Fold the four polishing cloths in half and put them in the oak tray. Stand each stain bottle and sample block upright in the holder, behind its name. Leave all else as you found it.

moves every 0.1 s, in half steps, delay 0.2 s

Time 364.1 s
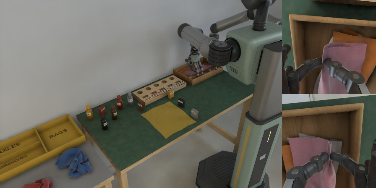C534 R633748717500600500557500418000t500491644i523587642m500509644r477578645e692639690 L593749692500600500442500582000t500499644i523422645m500481645r477422645e564644631

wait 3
Rt500504498i500504497m500495498r500502499 Lt500498498i500498499m500508498r500498499
Rt500494500m500505500r500512494 Lt500511501i500488494m500501500r500489495
Rt500483501i500511492m500516502r500516491 Lt500526502i500483490m500493501r500482490
Rt500479501m500520502r500519487 Lt500530501i500480487m500489501r500483489
Rr500514489 Lt500523500i500486490r500485489
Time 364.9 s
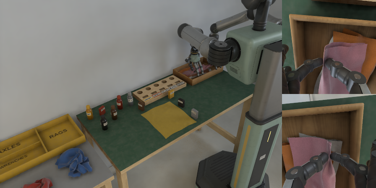C534 R633748717500600500557500418004t500489644i523587641m500511644r477585642e692639690 L593749692500600499442501582003t500504644i523416642m500482645r477416642e564644631

Ri500504497r500509493 Li500491493
Ri500504497r500505496
Ri500504496 Li500498498
hold
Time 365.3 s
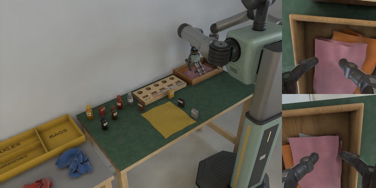C534 R633748717500600500557500418041t500471645i523597634m500529646r477601630e692639690 L593749692500600499442501582039t500529645i523399631m500472646r477398630e564644631

Ri500504496
Ri500507494
hold
Ri500504496
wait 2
